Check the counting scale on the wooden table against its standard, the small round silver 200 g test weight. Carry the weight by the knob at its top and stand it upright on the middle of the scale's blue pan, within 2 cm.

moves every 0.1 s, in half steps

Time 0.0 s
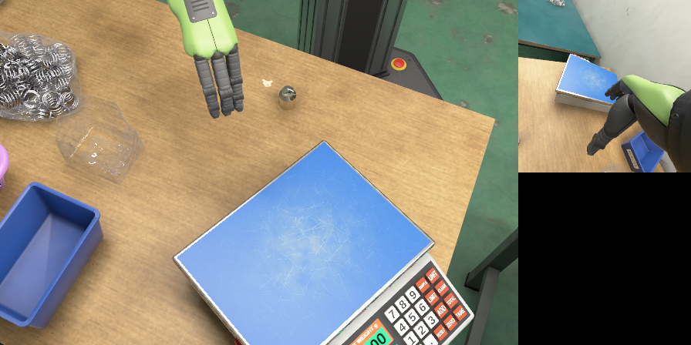C561 R488652372500600500534500406096t515488623i521606624m504606625r487607622e459546435

hold
Rm500498500
Ri498500500m500481499r500489501
Ri496500500m500456485r500458494
Ri495500500m502445462r502437467
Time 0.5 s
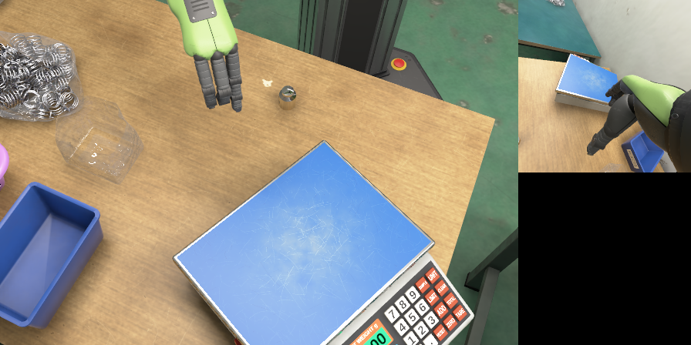C561 R488652372500600500534500406086t515488623i518605624m504573618r487577620e459546435

Rm502459456r503449447
Ri498500500m502482469r502477457
Rr501496479
Rm500499494r500499493
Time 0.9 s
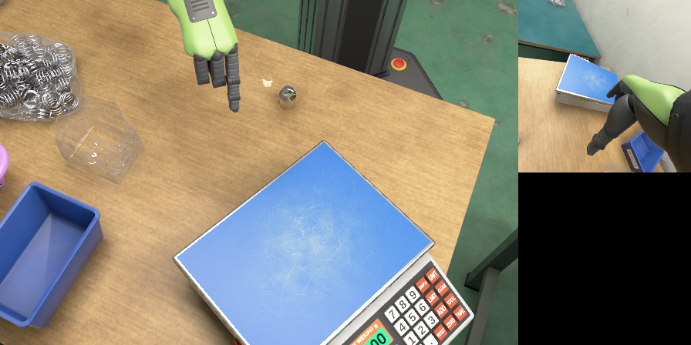C561 R488652372500600500534500406071t515488623i516605624m506544579r490540571e459546435

Rt500501500i500499500m500500495r500500495
R502504507499498502500t500509501i500491501
R505510516495494504500t500513501i500489501r500501498
R509520527491486506500t500515501i500485501
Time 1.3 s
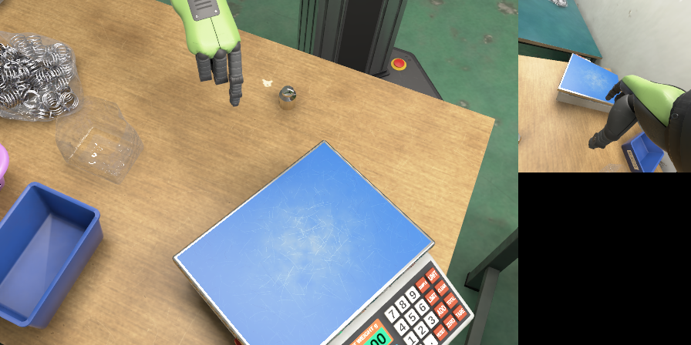C561 R488653373499600499536499407059t515496624i516597625m506544574r490540566e459548437

R513532540486480509500t500513500i500486500
R519542547483476512500t500513500i500487500
R525544549482474514500t500504500i500498500
R529546547481474515500t500513500i500490500m500500499r500500499
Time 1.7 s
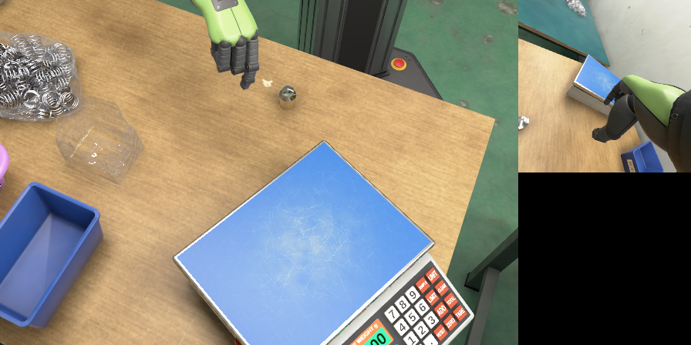C561 R492661383491598485553492415038t515510624i516583625m506544574r490540566e458561452

R532548544481474515500t500503500i500496500m501500500r500500501
R534548541479474517500t500503500m500500501r500500501
R535548539479472517500t500506499i500493499m500499500r500500499
R538546536479474517500t499500500i500501500m499500500r500500499
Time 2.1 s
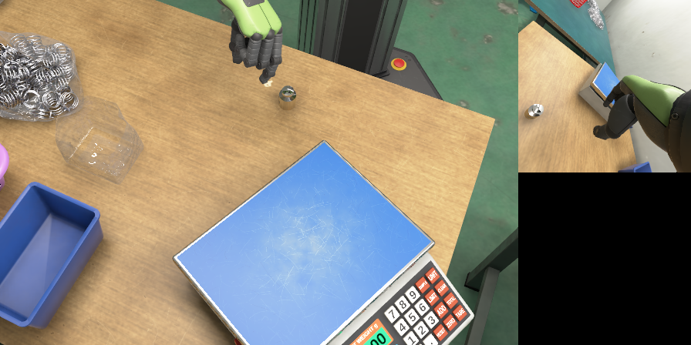C561 R499671390484594469569488428026t515518624i516574625m506543574r490540566e464578469

R538546536478474519500t500499500
R538546536478476519500r500500501
R535548539480476520500i499501500m501500500
R535548539479478521500
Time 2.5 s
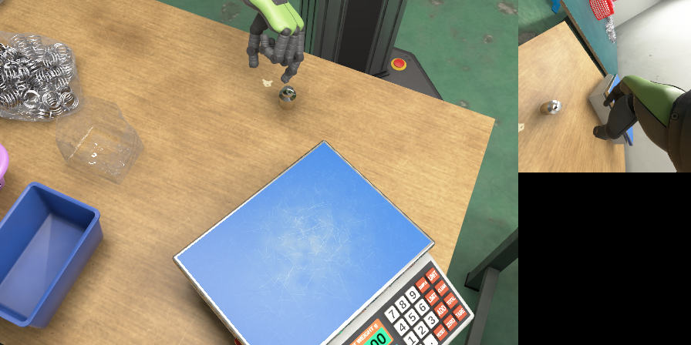C561 R506681397478585452581488443031t515515624i515578625m506544574r490540566e475591482

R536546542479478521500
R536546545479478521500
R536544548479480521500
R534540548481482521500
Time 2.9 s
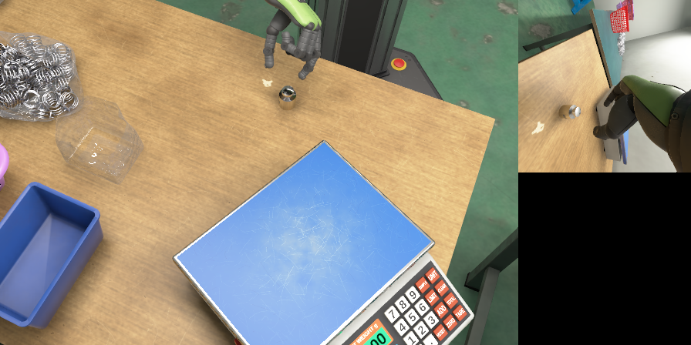C561 R513689405475574438589493456030t515515624i515578625m507544574r490540566e488600491

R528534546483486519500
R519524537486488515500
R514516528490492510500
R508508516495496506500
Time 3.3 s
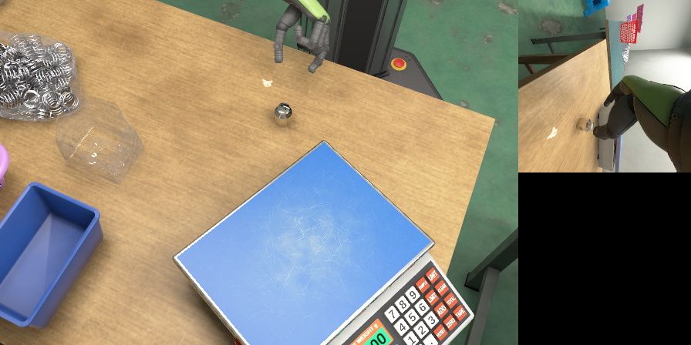C561 R518695413473563428593499464030t515515624i515578625m507544574r490540566e497604496

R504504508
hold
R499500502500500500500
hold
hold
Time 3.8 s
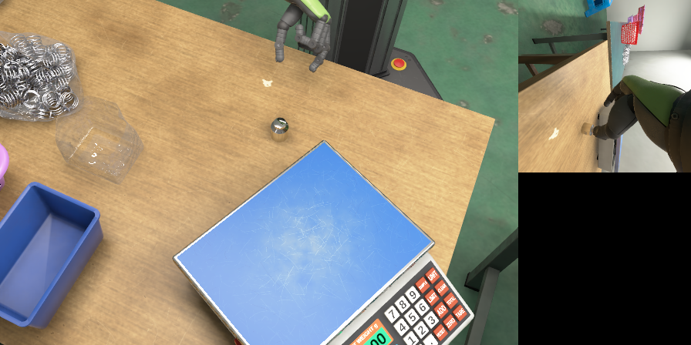C561 R518695413473563427594500465030t515515624i515578625m507544574r490540566e498604497

R500500497t500501500i500499500
R498500489
R495500474500502500500
R492502451500504500500
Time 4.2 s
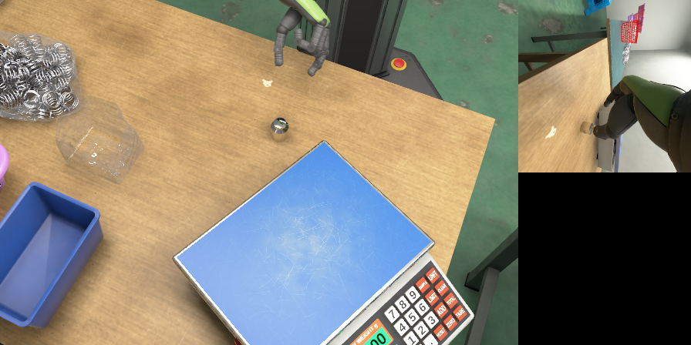C561 R518695411472563428593500464029t515516624i515577625m507544574r490540566e498605495

R490506434500506500500
R487514422500508500500
R484522422502510501500
R484530435500512500500
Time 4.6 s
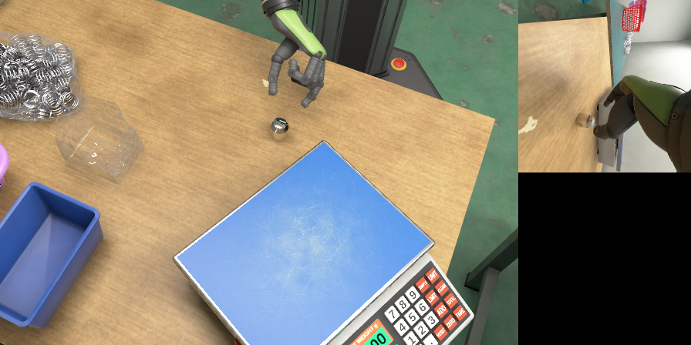C561 R515698396468563429591500459029t515516624i515577625m507544574r490540566e499610485

R485534453500510500500
R487532470500508500500
R490526477500506500500
R492518484500504500500
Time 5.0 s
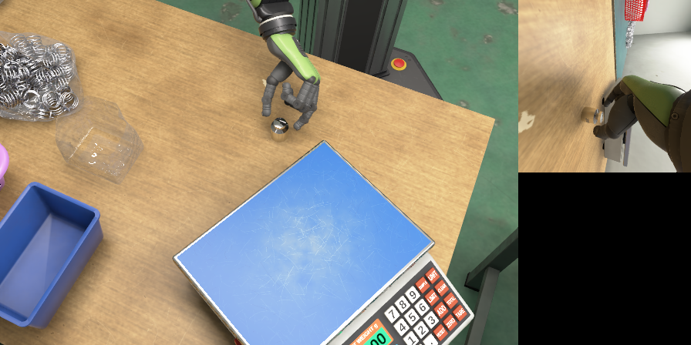C561 R511705388464563431588500453029t515516624i515577625m507544574r490540566e504614476

R494512488
R498508493502502501500
hold
hold
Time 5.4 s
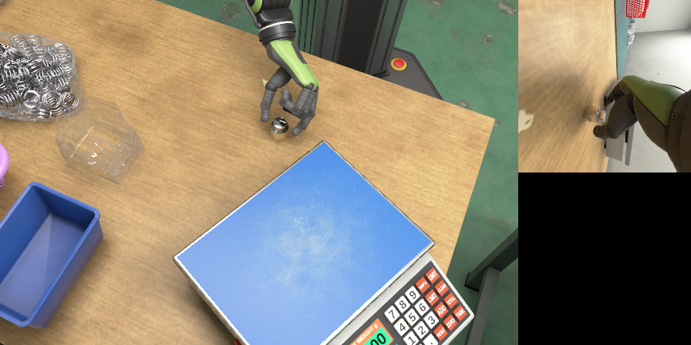C561 R511706387463563432588500452029t515516624i515577625m507544574r490540566e505615473

hold
Rt500504500i500496500
Rt500505500i500495500
hold
Rt500504500i501495500
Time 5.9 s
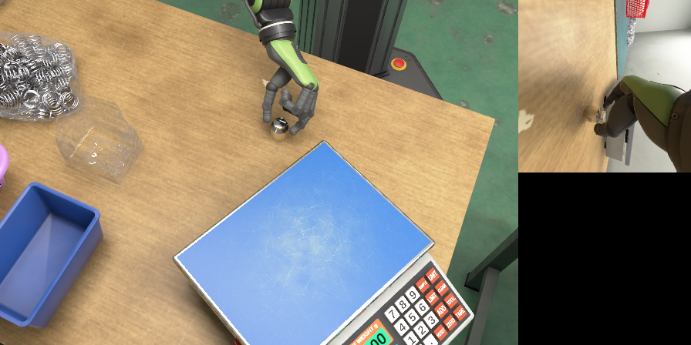C561 R511706387463563432588500452022t515521624i515573625m507543574r490540566e505615473

Rt500504500i500495500
Rt500504500
Rt500504500i500496500
Rt500504500i500495500
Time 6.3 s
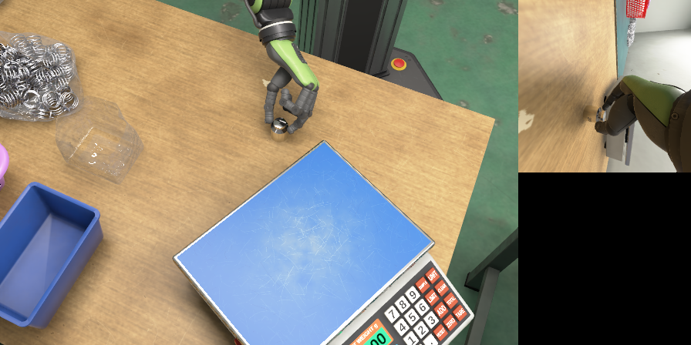C561 R511706387463563432588500452015t515525624i515567625m507543574r490540566e505615473

Rt499504500
Rt499504500i500495500
Rt500504500i501495500
Rt501500500i500495500
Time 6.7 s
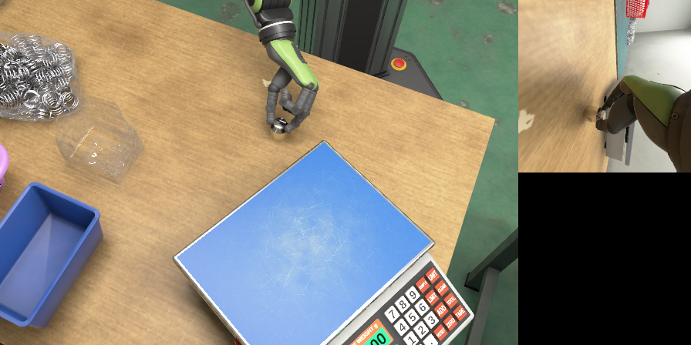C561 R511706387463563432588500452010t515528625i515563626m507543574r490540566e505615473

Rt500504499i500497499
Rt500510497i501491497m500500498r500500498
Rt501517495i502486495m500500497r500500497
Rt502518494i503484494
